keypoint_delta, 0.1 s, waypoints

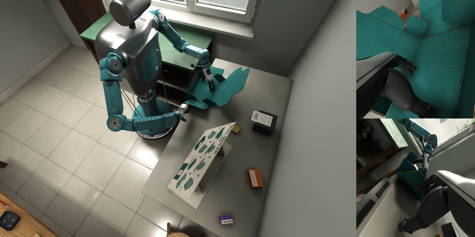R 5 963 607, 38 91 18, 41 -34 85, 53, tips 15 0 124, 15 94 125, 6 43 74. L 163 1010 884, 2 100 -2, -47 3 88, 95, tips 16 8 123, 21 -102 125, 4 -102 125. Base. Camera 1805, -5 86 51, 100 6 0

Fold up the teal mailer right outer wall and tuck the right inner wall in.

R502501499500500505497502497t500500500i500500500m500500500 L498492501502497497494503513t498496501i500500500m501508502 B500500500
